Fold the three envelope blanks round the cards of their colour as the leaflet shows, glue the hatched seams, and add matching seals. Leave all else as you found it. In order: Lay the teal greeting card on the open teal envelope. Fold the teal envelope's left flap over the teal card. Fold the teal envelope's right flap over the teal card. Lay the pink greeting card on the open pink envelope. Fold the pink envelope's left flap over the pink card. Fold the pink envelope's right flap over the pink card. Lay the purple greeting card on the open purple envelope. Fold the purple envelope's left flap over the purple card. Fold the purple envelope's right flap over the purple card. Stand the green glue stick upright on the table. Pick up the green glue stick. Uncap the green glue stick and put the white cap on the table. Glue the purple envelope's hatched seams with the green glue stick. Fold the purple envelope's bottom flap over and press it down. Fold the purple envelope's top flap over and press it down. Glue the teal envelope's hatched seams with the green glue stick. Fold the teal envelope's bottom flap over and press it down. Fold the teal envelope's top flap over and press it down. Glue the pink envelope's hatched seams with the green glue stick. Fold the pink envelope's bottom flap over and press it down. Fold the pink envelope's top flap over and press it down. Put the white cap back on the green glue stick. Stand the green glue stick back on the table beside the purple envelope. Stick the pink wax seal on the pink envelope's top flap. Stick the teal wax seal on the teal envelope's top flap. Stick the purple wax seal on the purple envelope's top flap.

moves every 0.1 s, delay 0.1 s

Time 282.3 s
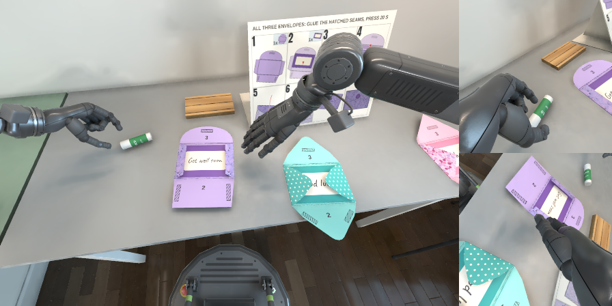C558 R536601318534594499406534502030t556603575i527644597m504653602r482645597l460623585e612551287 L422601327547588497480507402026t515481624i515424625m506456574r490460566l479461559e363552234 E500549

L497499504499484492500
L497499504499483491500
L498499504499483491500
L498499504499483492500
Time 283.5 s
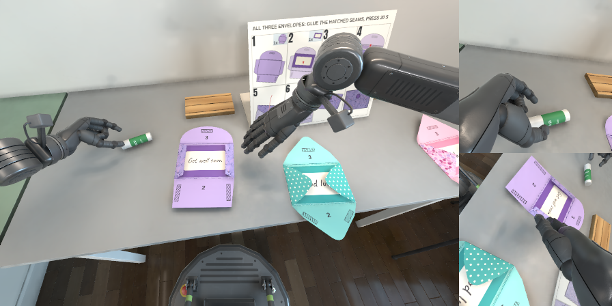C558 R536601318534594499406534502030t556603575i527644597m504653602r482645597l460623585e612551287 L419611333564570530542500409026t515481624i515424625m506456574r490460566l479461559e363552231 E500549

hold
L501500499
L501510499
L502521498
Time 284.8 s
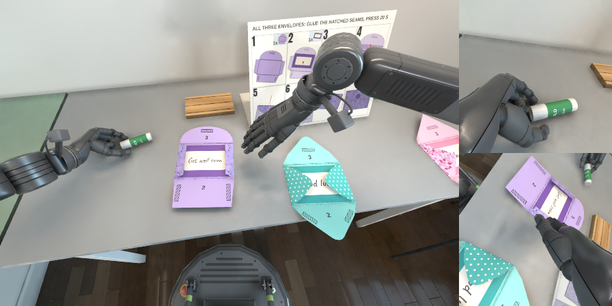C558 R536601318534594499406534502030t556603575i527644597m504653602r482645597l460623585e612551287 L420621333564571530542500409026t515481624i515424625m506456574r490460566l479461559e363556234 E500549

Lt500495500i500505500
hold
Li500505500
Lt500497500i500505500
Lt500497500i500505500
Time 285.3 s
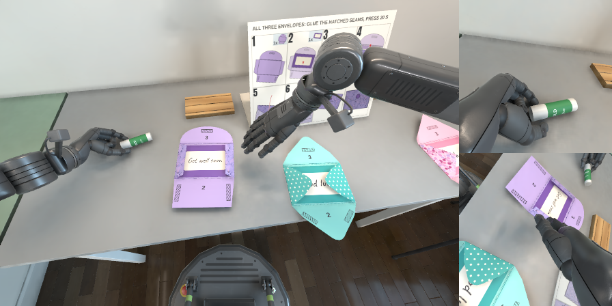C558 R536601318534594499406534502030t556603575i527644597m504653602r482645597l460623585e612551287 L420621333564571530542500409019t515477624i515429625m506456574r490460566l479461559e363556234 E500549

Li500505500
Lt500497500i500505500
Lt500497500i500505500
Lt499496500i500505500
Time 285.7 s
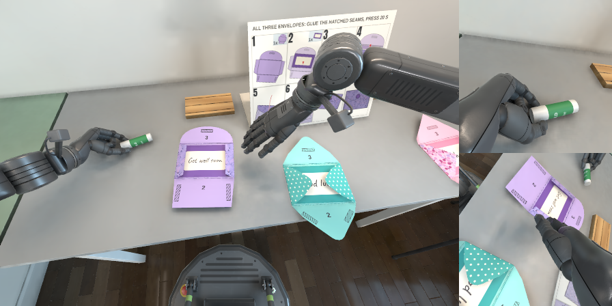C558 R536601318534594499406534502030t556603575i527644597m504653602r482645597l460623585e612551287 L420621333564571530542500409013t516474624i516435626m506456574r490460566l479461559e363556234 E500549

Lt500499500i500503499
Lt500493498i501509497m500500499r500500498l500500499
Lt501486496i502514495m500500497r500500497l500500497
Lt501483495i502516495
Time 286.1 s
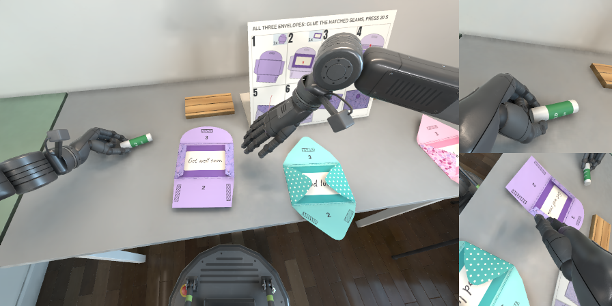C558 R536601318534594499406534502030t556603575i527644597m504653602r482645597l460623585e612551287 L420621333564571530542500409011t515473624i515438625m506456573r490460565l479461559e363556234 E500549

Lt502483495i503516495m500500497r500500497l501500497
Lm500500497r500500497l501499497
Lm500500497
Lm500500497r500500497l500500498
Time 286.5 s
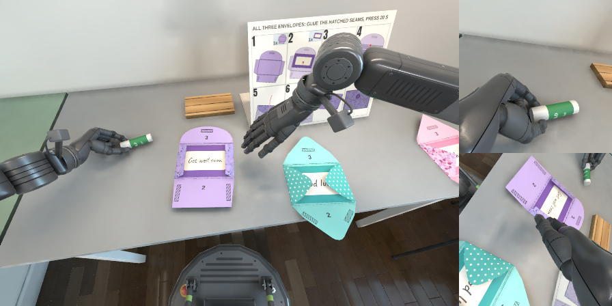C558 R536601318534594499406534502030t556603575i527644597m504653602r482645597l460623585e612551287 L420621333564571530542500409010t516472624i516438625m507456570r490460561l479461555e363556234 E500549

L501492499m500500497l500500498
L501479499m500500497r500499497l500500498
L502469500499500503500
L506468501496500508500m500500497r500499498l500499499
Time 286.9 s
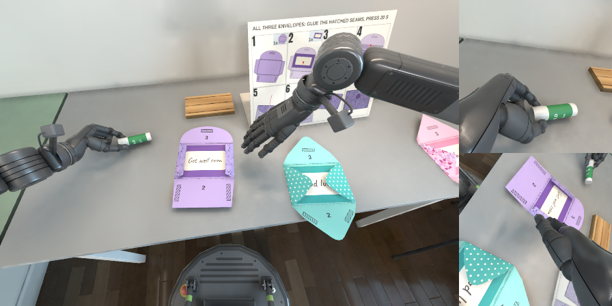C558 R536601318534594499406534502030t556603575i527644597m504653602r482645597l460623585e612551287 L420616333563571530543500410010t516472624i516438625m507456566r490459558l479460553e363554233 E500549

L509473501494500513500
L511481500493501516500
L512486500492501517500m500499499r499499499l500499499
L512489501492500517500
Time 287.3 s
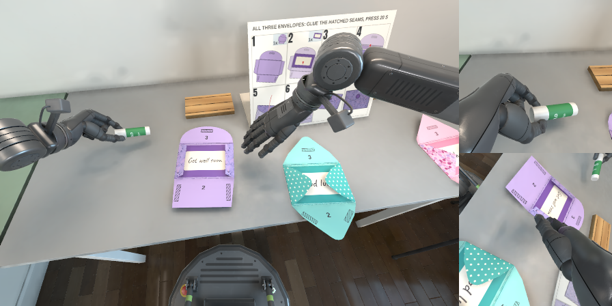C558 R536601318534594499406534502030t556603575i527644597m504653602r482645597l460623585e612551287 L423606333548585522542500409010t516472624i516438625m507456563r490459557l478459552e363554235 E500549

L512491501492500517500
L512491501493500517500r500498499
L511491501493500516500
L511491501492500517500
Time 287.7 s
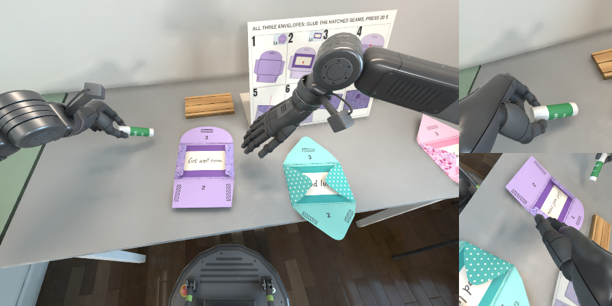C558 R536601318534594499406534502030t556603575i527644597m504653602r482645597l460623585e612551287 L427603333526596512542500409010t516472624i516438625m507455563r490457556l478459551e366559248 E500549

L511492501492499517500
L512492502492499517500e520502542
L512493501492500517500
L512492501492500517500
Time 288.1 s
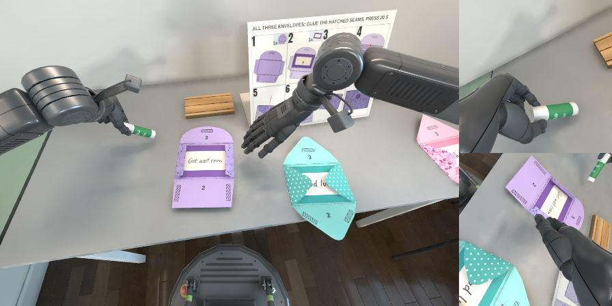C558 R536601318534594499406534502030t556603575i527644597m504653602r482645597l460623585e612551287 L430600334501600500542499409010t516472624i516438625m507455563r490457556l478459551e373562265 E500549

L511493501492500517500
L511493501493500517500e526489534
L512493501493500517500e526482532
L512493501492500517500e527474530
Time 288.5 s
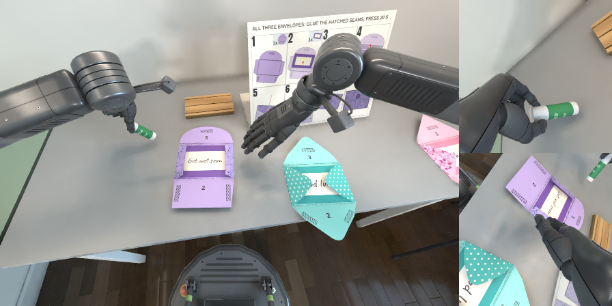C558 R536601318534594499406534502030t556603575i527644597m504653602r482645597l460623585e612551287 L434598334476597489542500409010t516472624i516438625m507455563r490457556l478459551e384560281 E500549

L512494501492501517500e529461528
L511493501492500517500e531454525
L511494500492500516500e536457522
L511495500492500516500e539462519
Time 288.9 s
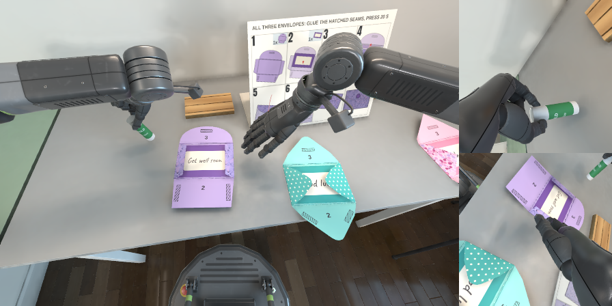C558 R536601318534594499406534502030t556603575i527644597m504653602r482645597l460623585e612551287 L438595334453585478542499409010t516472624i516438625m507455563r490457556l478459551e396545293 E500549

L509503500494500515500e538472516
L507518500495500512500e537485515
L505524500496500508500e529496512
L502513500t503484496e515500506
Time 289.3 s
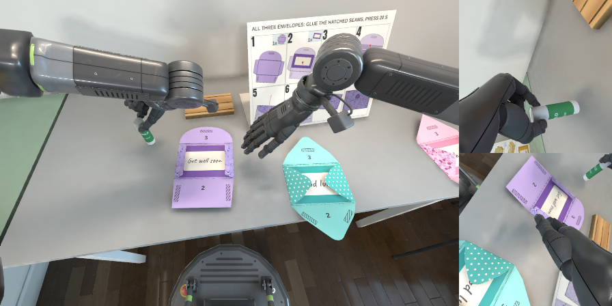C558 R536602318534594499406534502030t556603575i527644597m504653602r482645597l460623585e611551287 L441599334437571470542500409010t516472624i516438625m507455563r490457556l478459551e412533300 E500549

L500503499
hold
hold
hold
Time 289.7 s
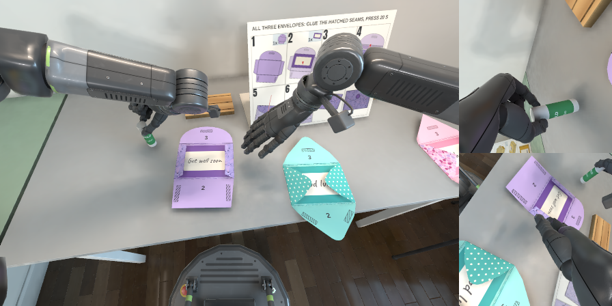C558 R536601318534594499406534502030t556603575i527644597m504653602r482645597l460623585e611551287 L441601334436570470542500409010t517471624i516438625m507455563r490457556l478459551e415533301 E500549

hold
L499499500
hold
hold
hold
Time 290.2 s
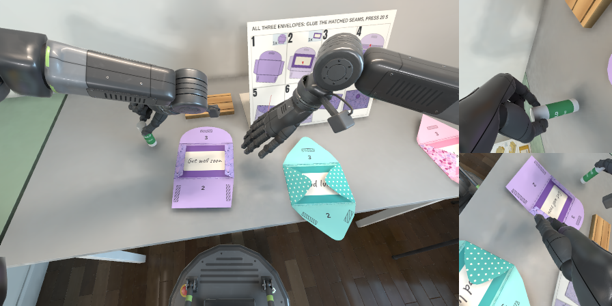C558 R536601318534594499406534502030t556603575i527644597m504653602r482645597l460623585e611551287 L441601334436571470542500409010t517471624i516438625m507455563r490457556l478459551e415533301 E500549

L499504500498500499500
L498509501496500498500e502501501
L498509501e504497501
L499505501e505496501
L500502499e504498501
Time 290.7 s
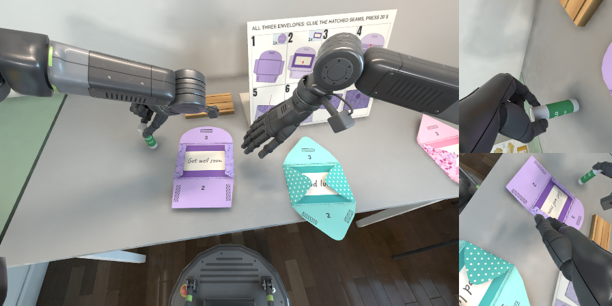C558 R536601318534594499406534502030t556603575i527644597m504653602r482645597l460623585e611551287 L441604335437570467542495409010t517471624i516438625m507455563r490457556l478459551e416532301 E500549

hold
L499500499
Lt500484495
Lt500488497i501513496
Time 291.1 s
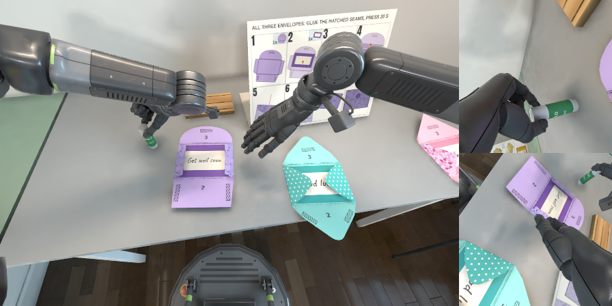C558 R536601318534594499406534502030t556603575i527644597m504653602r482645597l460623585e611551287 L441605335437570467542496409010t517471624i516438625m507455563r490457556l478459551e417531302 E500549

Lt500496499i500504499
Lt500501500i500499500
Lt501501500i501499500
Lt501502500i501498500
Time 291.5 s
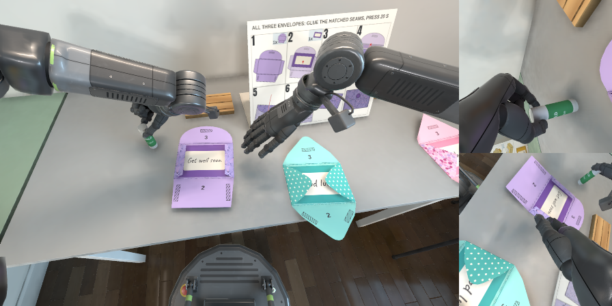C558 R536601318534594499406534502030t556603575i527644597m504653602r482645597l460623585e611551287 L441605335437571467542496409013t516473624i516436626m507455563r490457556l478459551e416532302 E500549

Lt501502500i500498500
Lt500506500i500493500m500500502r500501501l500501501
Lt499509500i499490500m500501505r500500503l501502503
Lm500502507r500501505l501502505
Lt499503500m500501507r500503505
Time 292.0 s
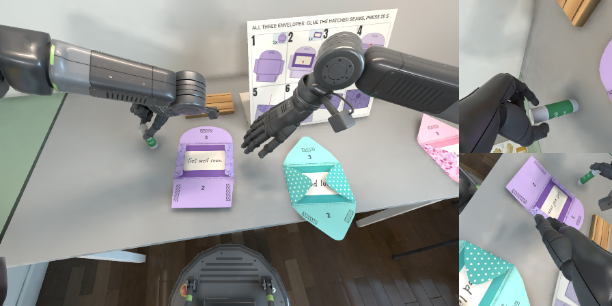C558 R536601318534594499406534502030t556603575i527644597m504653602r482645597l460623585e611551287 L440605335437571467542496409024t516480624i516428626m507456566r490457558l478460553e416532301 E500549

Lt499500500m500500506r500502505
Lr500500503l500500502
L500498500r500499503
L504491502m499500501r500500502l500500502
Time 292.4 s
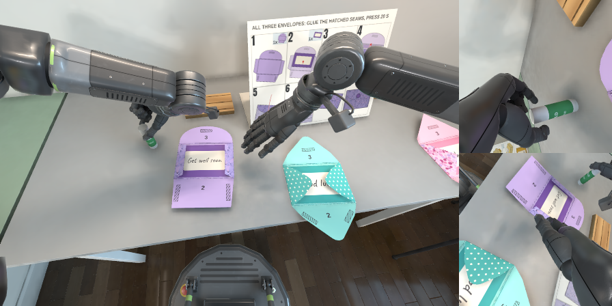C558 R536601318534594499406534502030t556603575i527644597m504653602r482645597l460623585e611551287 L440605335437571467542496409026t515482624i515425626m507456573r490459563l479461557e416532301 E500549

L509482503e512485500
L511473504r500501501l500500502e514474497
L511465505r500501501e511476497
L509459504e510471492
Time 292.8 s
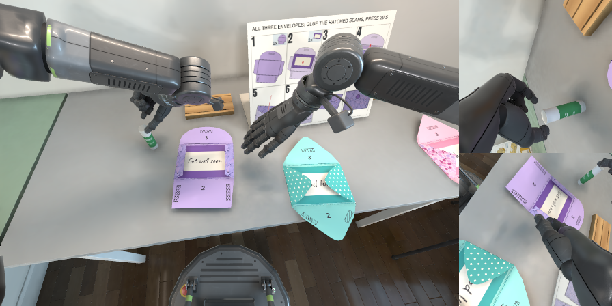C558 R536602318534594499406534502030t556603575i527644597m504653602r482645597l460623585e611551287 L444597337437571467542496409026t515482624i515425626m506457574r490459565l478461559e420526301 E500549

L507459503l501500501e510469490
L504471502e507478492
Le503494498
L499499499
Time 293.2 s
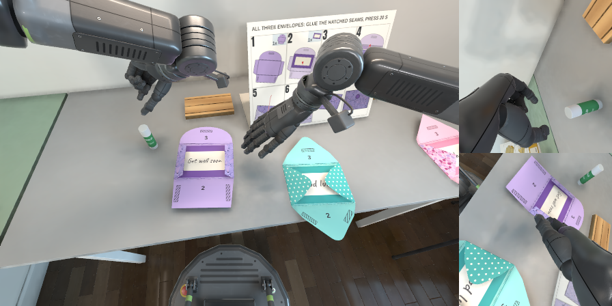C558 R536601318534594499406534502030t556603575i527644597m504653602r482645597l460623585e611551287 L447583338437571467542496409026t515482624i515425626m506457574r490460566l479461560e423514298 E500549

hold
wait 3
L499499498
hold
L499499499
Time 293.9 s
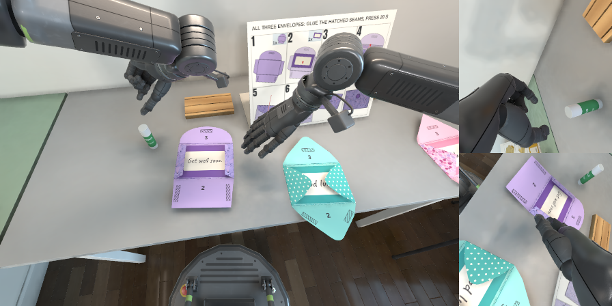C558 R536601318534594499406534502030t556603575i527644597m504653602r482645597l460623585e611551287 L447583338437571467542496409026t515482624i515425626m506457574r490460566l479461560e423515298 E500549

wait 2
Lt500501500i500498500m500500501
Lt500507501i501491501m500499510
Lt500518501i503483501m499487533
Lt500526499i506475499m499459547
Lt500524498m500446540
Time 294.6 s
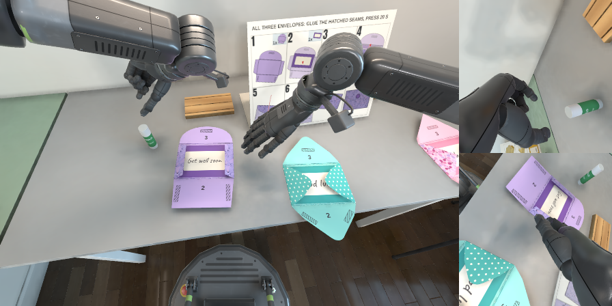C558 R536601318534594499406534502030t556603575i527644597m504653602r482645597l460623585e611551287 L447583338437571467542496409038t515489625i516416627m506456587r490460566l479461560e423515297 E500549

Li505487497m502451518
Lm502472503
Li502497499m501488499
hold
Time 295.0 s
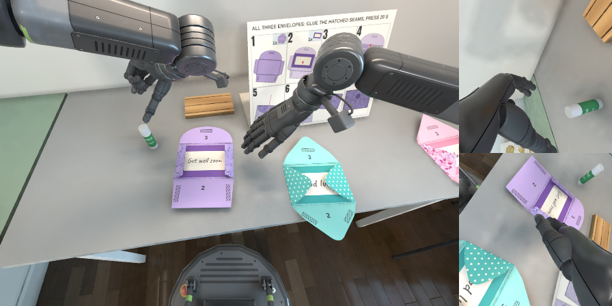C558 R536601318534594499406534502030t556603575i527644597m504653602r482645597l460623585e611551287 L447583338437571467542496409096t515512623i523395624m506398626r490460566l479461560e423515297 E500549

Rt501500500i500499501
Rt520485506i498497503m500498501
Rt530454522i496493506m500492505r502497503l502500500
Rt515420536i495489508m500487505r503493505l505501500
